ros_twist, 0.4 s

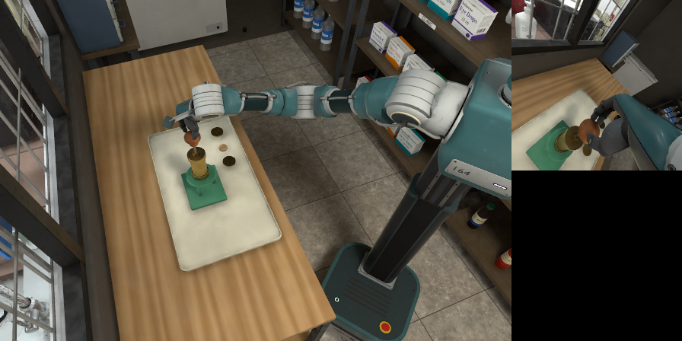R 207 -698 1088, 0 -3 -100, -38 -92 3, 24, tips 15 28 124, 24 67 125, 6 67 125, -10 40 66, -21 39 60. Base. Camera 713 -160 1861, -50 -31 -81, -52 85 -1

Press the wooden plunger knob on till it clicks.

twist: {linear: {x: 0.000, y: 0.003, z: -0.022}, angular: {x: 0.00, y: 0.00, z: 0.00}}
gripper: {position: 0.027}
thumb: {thumb_x: -0.003, thumb_y: -0.023, thumb_z: 0.006}
index: {index_x: 0.001, index_y: 0.008, index_z: 0.002}
middle: {middle_x: 0.000, middle_y: 0.006, middle_z: 0.002}
ring: {ring_x: -0.001, ring_y: -0.002, ring_z: 0.002}
little: {little_x: 0.000, little_y: 0.000, little_z: 0.002}
cmd_vel: {linear: {x: 0.000, y: 0.000}, angular: {z: 0.000}}
